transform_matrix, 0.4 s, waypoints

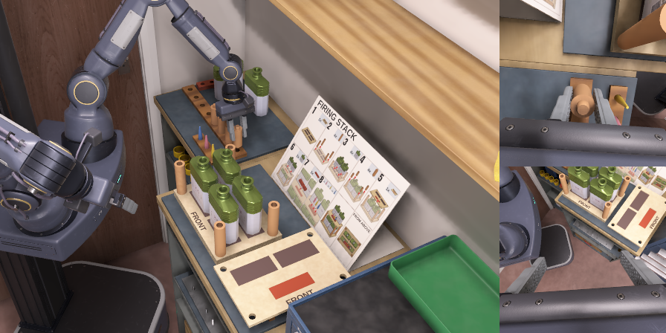R 349 -339 440, 10 53 -84, 98 -18 0, 110. L 472 321 100, 13 -16 -98, -78 -63 0, 29. Base. Camera 789 -1114 1300, -14 73 -67, 98 20 1
right matrix: 0.152 0.983 0.104 0.349 0.825 -0.184 0.535 -0.339 0.545 0.004 -0.839 0.440; gripper: 0.110
left matrix: 0.614 -0.777 0.134 0.472 -0.761 -0.629 -0.161 0.321 0.209 -0.003 -0.978 0.100; gripper: 0.029
base: 0.000 0.000 0.000

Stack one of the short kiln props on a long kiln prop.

right matrix: 0.154 0.983 0.104 0.349 0.824 -0.186 0.535 -0.339 0.545 0.004 -0.838 0.440
left matrix: 0.614 -0.778 0.134 0.530 -0.761 -0.628 -0.161 0.213 0.209 -0.003 -0.978 0.210; gripper: 0.025
